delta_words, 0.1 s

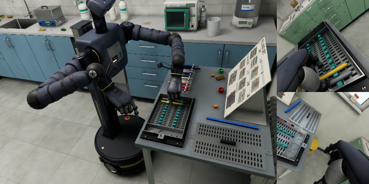R -130 625 666, 0 100 0, 86 0 -51, 66, tips 15 -9 124, 15 99 125, 6 44 74, -10 40 66, -21 39 60. L 92 789 905, -1 100 -3, 35 3 94, 9, tips 14 -28 125, 16 -61 126, 7 -44 65, -10 -42 59, -21 -41 53. Base. Camera 1707, -8 61 79, 99 13 0

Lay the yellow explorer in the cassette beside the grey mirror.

R right 13 down 4 away 17 cw 2 close 16t500511501i500487500m500500500r500500500l500500500 L right 3 up 22 away 6 tipaway 0 open 1t500499500i500499500m500500501r500500501l501501500
